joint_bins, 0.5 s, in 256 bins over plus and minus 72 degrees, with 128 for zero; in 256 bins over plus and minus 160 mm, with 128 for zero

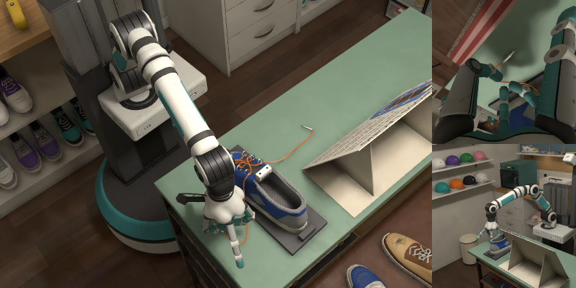R joints 12 27 77 1 71 -93, 663 -125 45, 8 1 -100, 17 98 2, 18, tips 0 -17 133, 110 -36 132, 10 14 133, -10 14 132, -112 -36 129. Torso joints 454. Base. Camera 1087 -420 1114, -48 33 -81, 66 75 -8

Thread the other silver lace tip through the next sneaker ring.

129 131 128 127 130 112 24 128 130 128 128 128 128 127 127 128 128 128 128 127 128 128 128 128 128 128
